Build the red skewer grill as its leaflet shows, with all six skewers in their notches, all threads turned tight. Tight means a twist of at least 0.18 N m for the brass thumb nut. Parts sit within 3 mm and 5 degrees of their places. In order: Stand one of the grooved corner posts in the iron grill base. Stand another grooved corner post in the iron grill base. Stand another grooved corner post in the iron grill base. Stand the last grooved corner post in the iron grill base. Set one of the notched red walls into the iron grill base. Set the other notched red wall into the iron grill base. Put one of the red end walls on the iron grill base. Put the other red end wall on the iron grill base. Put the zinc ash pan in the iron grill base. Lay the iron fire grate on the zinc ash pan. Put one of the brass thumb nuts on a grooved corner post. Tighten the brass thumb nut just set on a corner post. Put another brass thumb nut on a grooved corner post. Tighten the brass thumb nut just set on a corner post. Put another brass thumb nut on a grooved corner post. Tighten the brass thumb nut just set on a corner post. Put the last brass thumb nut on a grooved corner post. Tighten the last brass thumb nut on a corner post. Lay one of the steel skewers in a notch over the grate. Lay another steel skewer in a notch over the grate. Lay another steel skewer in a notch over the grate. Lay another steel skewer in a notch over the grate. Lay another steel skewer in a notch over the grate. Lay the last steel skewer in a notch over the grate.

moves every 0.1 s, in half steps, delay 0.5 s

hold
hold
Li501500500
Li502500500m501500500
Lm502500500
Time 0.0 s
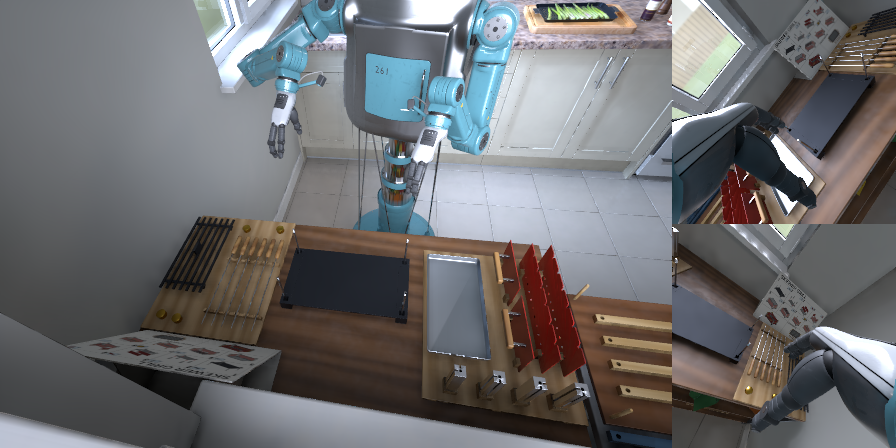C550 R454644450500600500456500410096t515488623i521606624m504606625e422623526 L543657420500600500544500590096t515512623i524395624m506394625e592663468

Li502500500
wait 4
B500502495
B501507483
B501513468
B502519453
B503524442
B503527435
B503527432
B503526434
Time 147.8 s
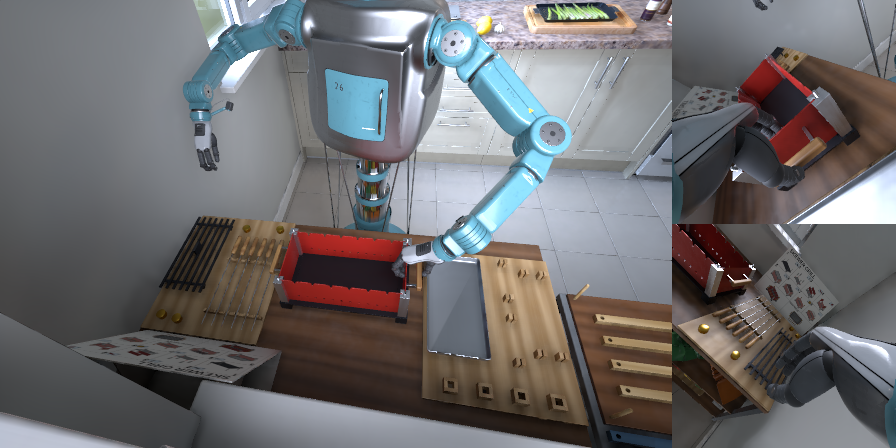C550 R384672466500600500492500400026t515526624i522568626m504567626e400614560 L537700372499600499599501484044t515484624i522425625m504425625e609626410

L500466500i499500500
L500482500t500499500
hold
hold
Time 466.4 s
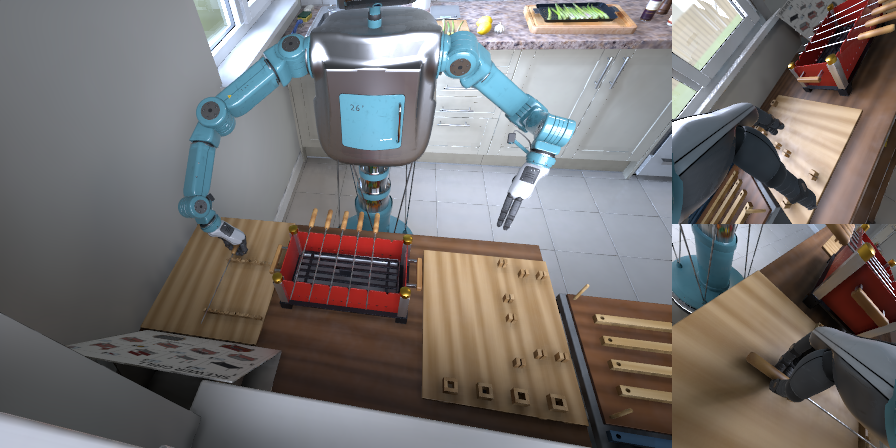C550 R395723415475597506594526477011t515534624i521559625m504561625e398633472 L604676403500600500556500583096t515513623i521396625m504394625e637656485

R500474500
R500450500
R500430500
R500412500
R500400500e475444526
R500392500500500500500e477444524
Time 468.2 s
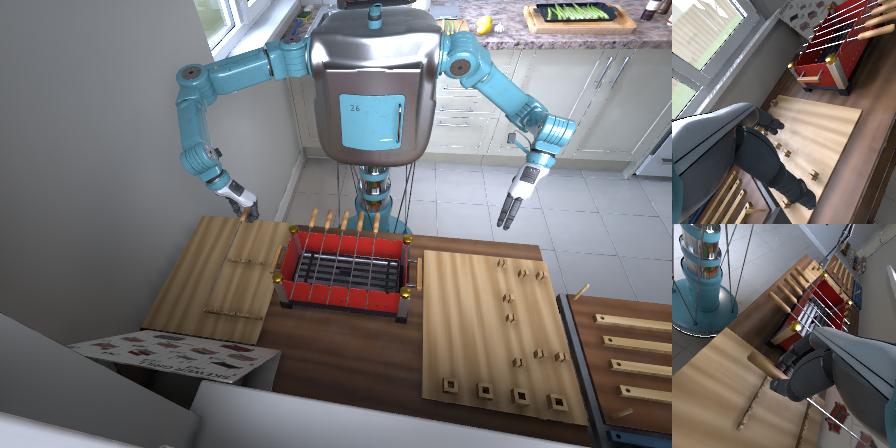C550 R419680413474596505594526477010t515535624i521559625m505561625e389612481 L604676403500600500556500583096t515513623i521396625m504394625e637656485

R613498496
R611500496e549498441
R611500496498500498500e554498441
R611500496e560498442
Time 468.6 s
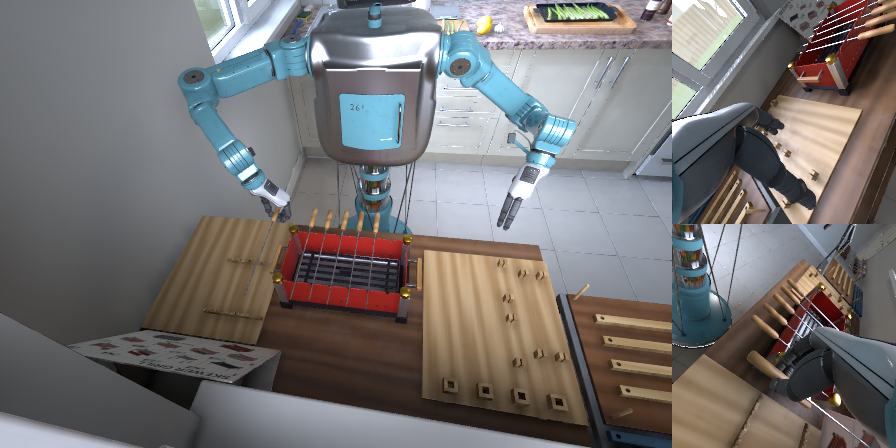C550 R440680412474596505594526477010t515535624i521559625m505561625e393611472 L604676403500600500556500583096t515513623i521396625m504394625e637655485

R613498494t503521492m500491496e568498443
R611500494498500500500
R611500496
R611500496
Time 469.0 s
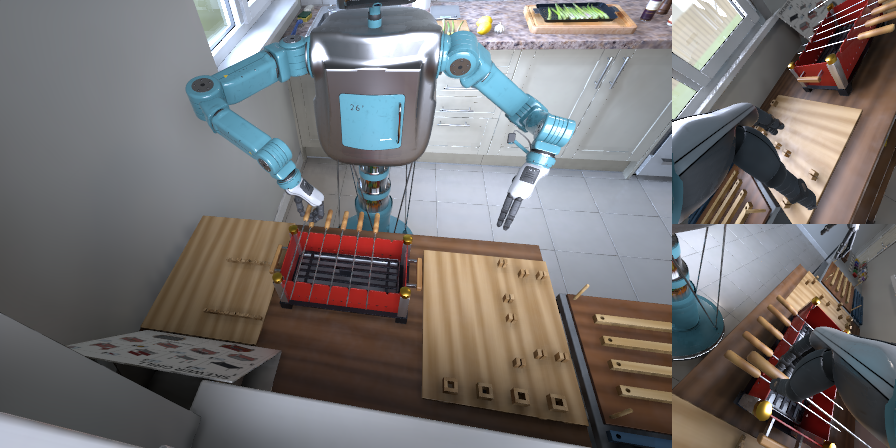C550 R464680411474596504593527476010t515535624i521559625m505561625e402611459 L604676403500600500556500583096t515513623i521396625m504394625e637655485

R611498496498500500500e589500459
R611500496e596498464
R611500496e597502472
R595514496e586514481
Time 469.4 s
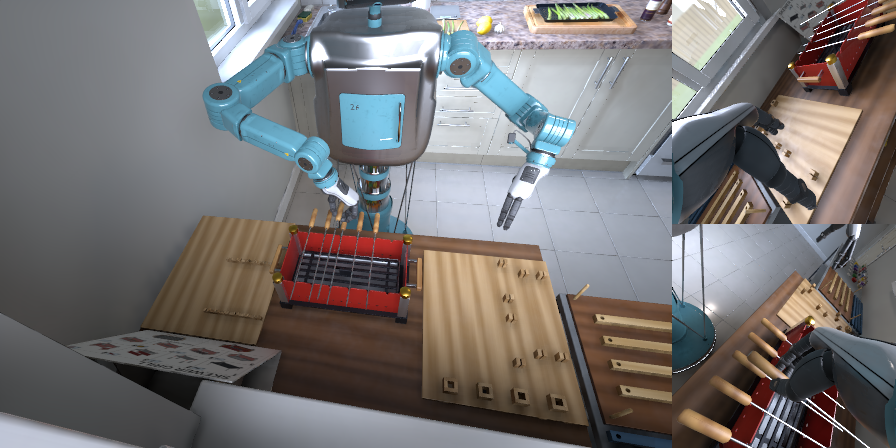C550 R487680409474596504594526476010t515535624i521559625m504560625e417611447 L604676403500600500556500583096t515513623i521396625m504394625e637655485

R571536497e570524489
R540546498
R516540498
R502526500498500500500
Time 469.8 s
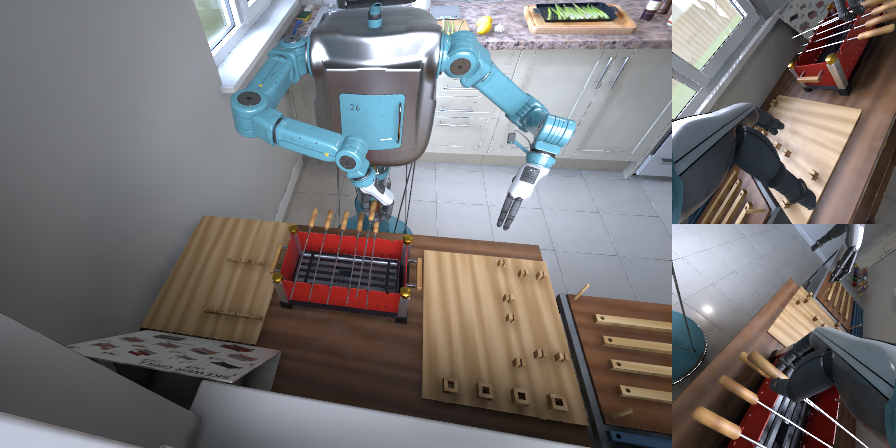C550 R514680408474596503593526476010t515535624i521559625m504560625e436612437 L604676403500600500556500583096t515513623i521396625m504394625e637655485

hold
hold
hold
hold
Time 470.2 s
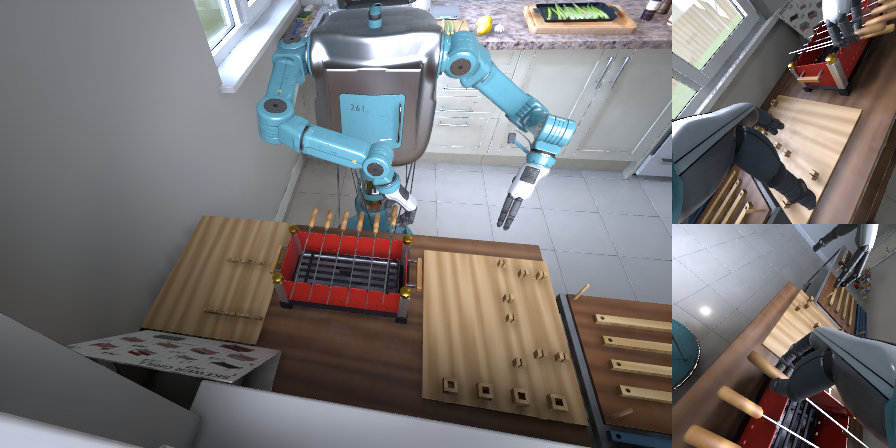C550 R527686407474596503593526476010t515535624i521559625m504560625e451616435 L604676403500600500556500583096t515513623i521396625m504394625e637655485

hold
hold
hold
hold
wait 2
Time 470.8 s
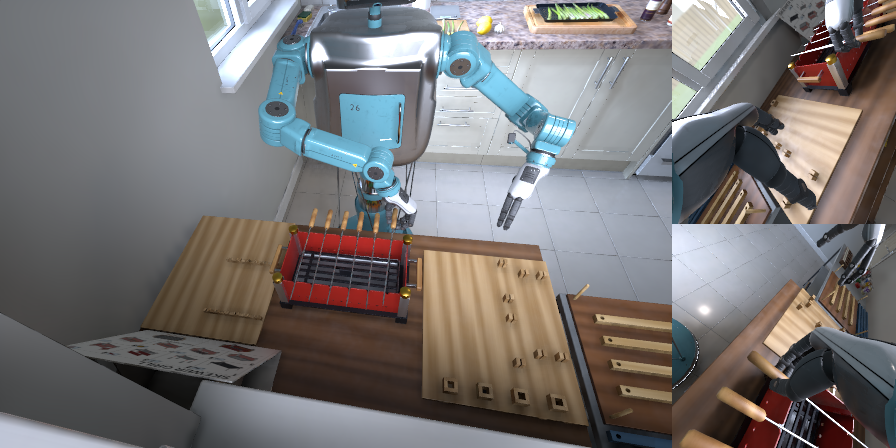C550 R527689407474596503593526476010t515535624i521559625m504560625e452618435 L604676403500600500556500583096t515513623i521396625m504394625e637655485

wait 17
R498508500498496500500
R496518498498494500500
R496524498
R498524500500496498500
R500522500m500491495
R500518500
hold
R500504500
hold
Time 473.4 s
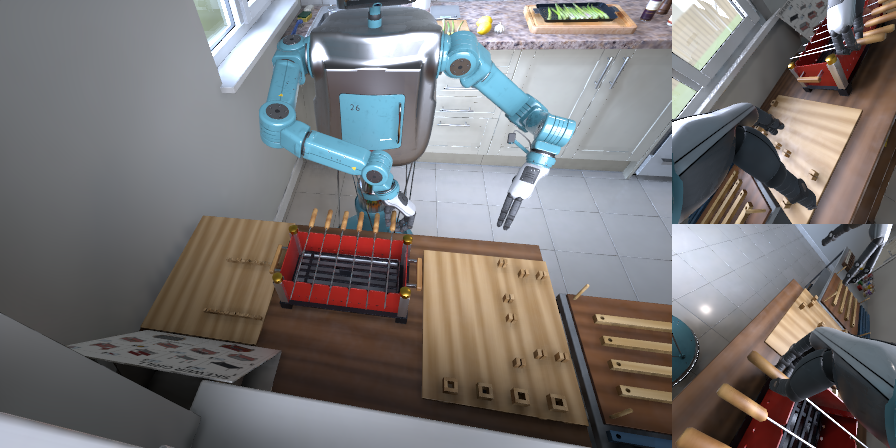C550 R527692407474596501594526478010t515535624i521559625m504560625e452620435 L604676403500600500556500583096t515513623i521396625m504394625e637655485

hold
hold
hold
hold
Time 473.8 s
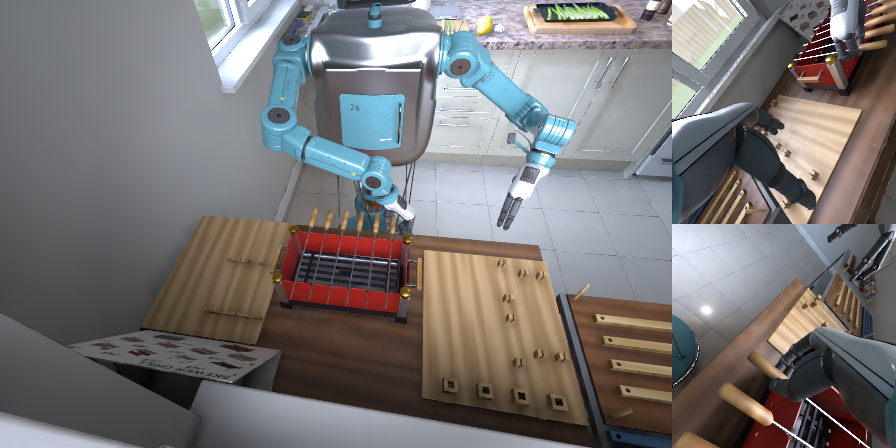C550 R527696407475597501595525479010t515535624i521559625m504560624e452622435 L604676403500600500556500583096t515513623i521396625m504394625e637656485

hold
Rt502521493
hold
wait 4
R500500500502500500500
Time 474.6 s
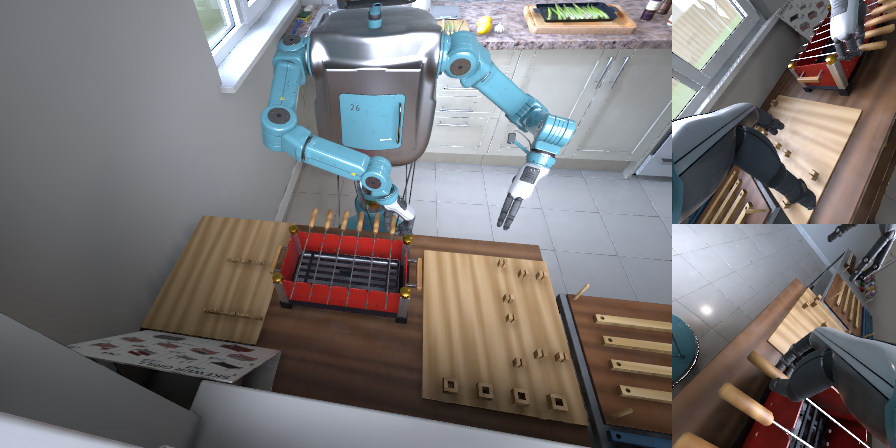C550 R527696407475597501595525479010t515535624i521559625m504560624e452622435 L604676403500600500556500583096t515513623i521396625m504394625e637655485

R500500500506500501500
hold
hold
R500500500502500500500t501516494i500489496m501494497
R500498500t500506498i500496499m500498499
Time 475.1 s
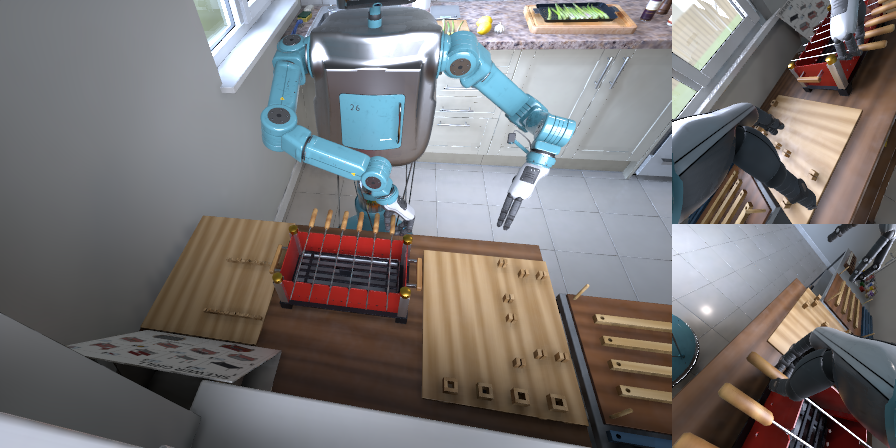C550 R527696407475597501595525479010t515534625i521558625m504560624e452622435 L604676403500600500556500583096t515513623i521396625m504394625e637655485

Rt500499500i500501500m500501500
R500498500t500499500i499501500m500501500
R500496500t500499500i500502500m500502500
R500484500t500498500i500502500m500502500
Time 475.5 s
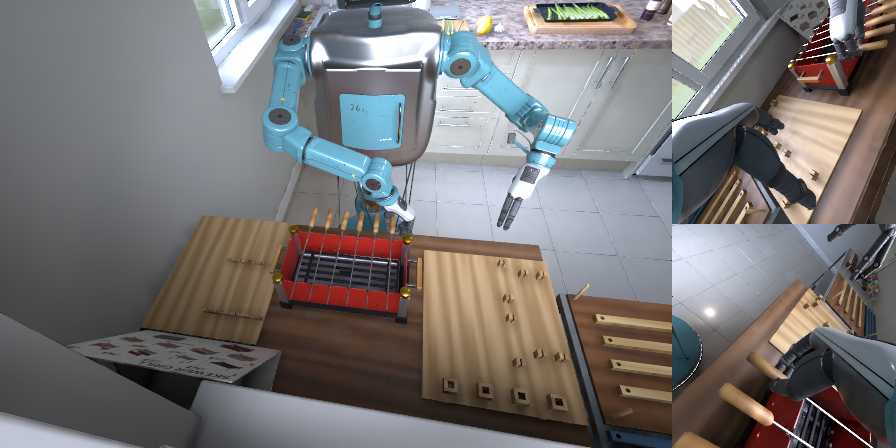C550 R527696407474597504595526480010t515534625i521558625m504560624e453623436 L604676403500600500556500583096t515513623i521396625m504394625e637655485

R498470500t500497500i500503500m500503500
R498450500
R494432503t500497500i500502500m500502500e484456496
R472428513498500500500t500493500i500507500m500507501
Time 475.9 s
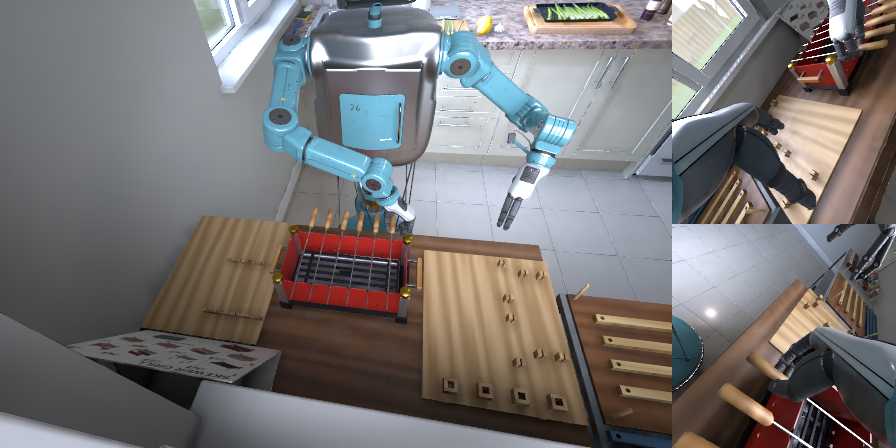C550 R527696407474597504595526480014t515532625i521560625m504561624e453623435 L604676403500600500556500583096t515513623i521396625m504394625e637655485

R447436527t500488500i500513500m500513501
R424452538498500500500t500484500i500517500m500517501
R411464543t500486500i500515500m500514500
R407472546498500502500e404470534
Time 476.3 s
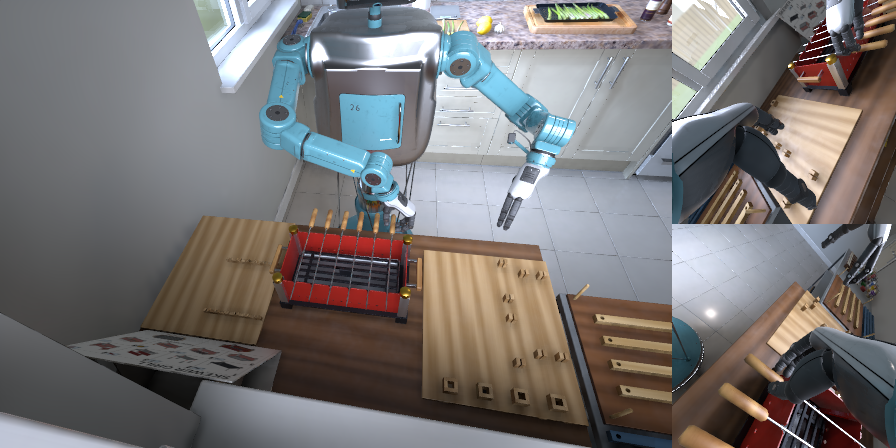C550 R526689407474597504595526480019t515529625i521563625m504564624e452620435 L604676403500600500556500583096t515513623i521396625m504394625e637656485

R407474546e407472540
R415476541500500500500e419478544
R426478536500500500500
R445484528
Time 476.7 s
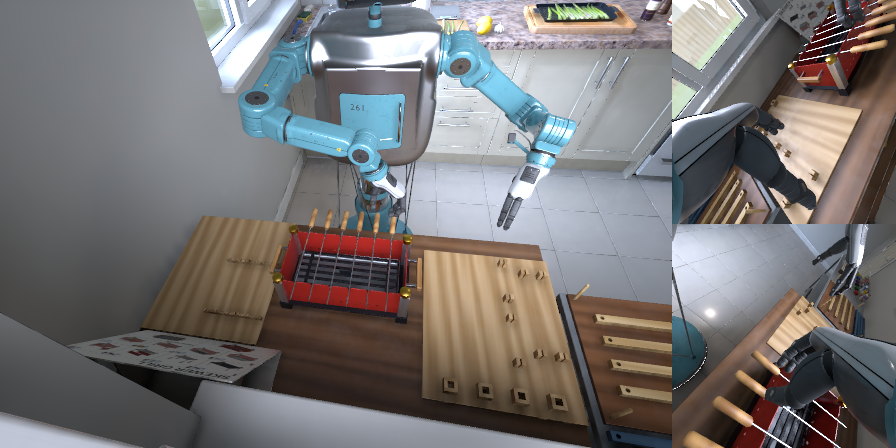C550 R519677411475597503595525480037t515521625i521572625m504573625e439610437 L604676403500600500556500583096t515513623i521396625m504394625e637655485

R464490518
R483494508
hold
hold
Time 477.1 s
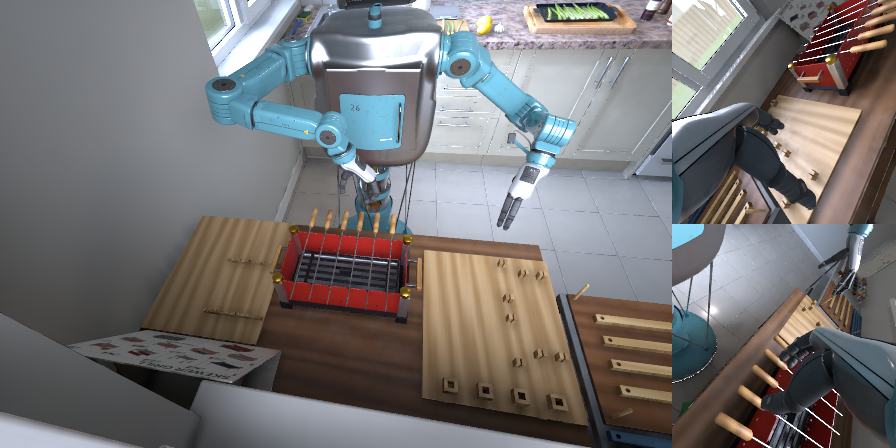C550 R498670422475597501595525479060t515510625i521584625m504584625e419605445 L604676403500600500556500583096t515513623i521396625m504394625e637656485

hold
hold
hold
hold
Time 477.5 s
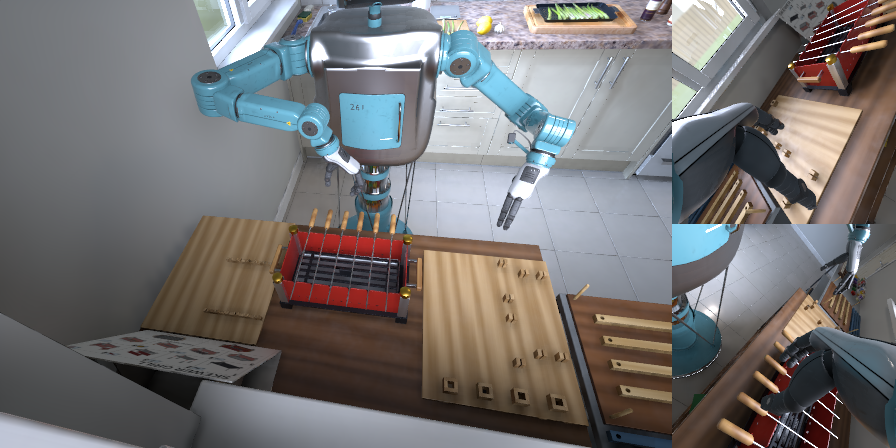C550 R489668426475597500595525479060t515509625i521584625m504584625e411604451 L604676403500600500556500583096t515513623i521396625m504394625e637655485

hold
hold
hold
hold
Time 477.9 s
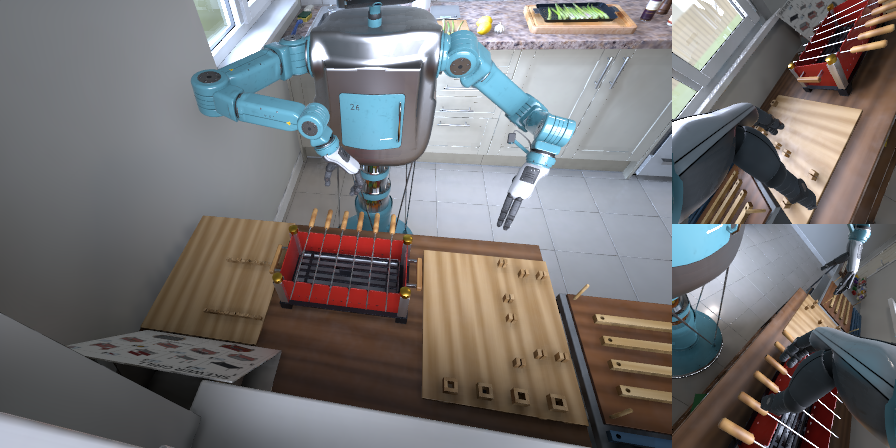C550 R489668426474597501595525479060t515509625i521584625m504585625e411604451 L604676403500600500556500583096t515513623i521396625m504394625e637655485

hold
hold
hold
hold
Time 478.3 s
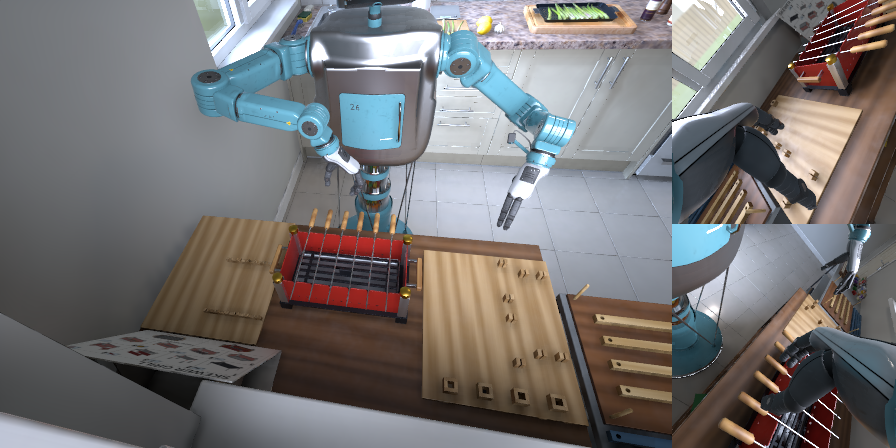C550 R489668426474597501595525479060t515509625i521584625m504585625e411604451 L604676403500600500556500583096t515513623i521396625m504394625e637655485

done
